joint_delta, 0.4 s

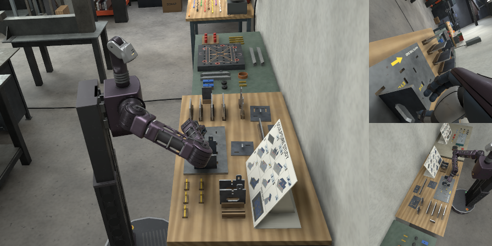R joints 64 35 -99 125 22 -50 24, 391 41 106, 38 1 -93, 20 98 9, 23, tips 12 21 104, 20 57 105, 5 57 105, -8 34 54, -18 32 47. Torso joints 771. Base. Camera 108 -1469 1246, 11 82 -56, 98 -18 -7

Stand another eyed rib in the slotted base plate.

R631578495514675556434499t500501500i500500500m500500500r500500501l500500501 T501
